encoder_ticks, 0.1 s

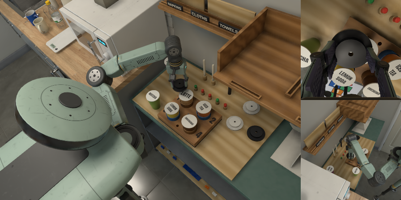R joints -76 108 72 110 67 100 110, 635 124 188, 0 0 -100, 52 -85 0, 53. Torso joints 600. Base. Camera 153 -484 1128, 27 55 -79, 72 -66 -21
1186,3272,2867,3302,2812,3186,3294,53,600,0,0,2048

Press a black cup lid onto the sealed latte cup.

1216,3291,2851,3318,2786,3185,3247,43,600,0,0,2048
